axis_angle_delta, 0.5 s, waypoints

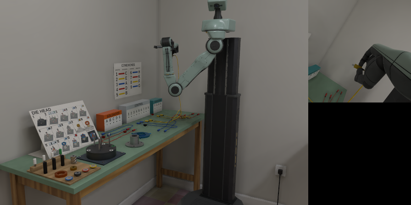R 8 -380 557, -59 -20 -78, -77 -15 62, 0, tips 22 41 128, 25 67 130, 8 54 76, -14 52 67. Base. Camera 1966 775 586, -81 -55 -18, -56 83 0

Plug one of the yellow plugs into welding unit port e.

position: 2.9 -0.6 3.5; rotation: -0.84 -0.32 0.43 6.4; gripper: 0.0; thumb: 0.1 0.8 -0.3; index: 0.1 -0.8 -0.4; middle: 0.0 -0.1 0.1; ring: 0.0 0.0 0.0
base: 0.0 0.0 0.0
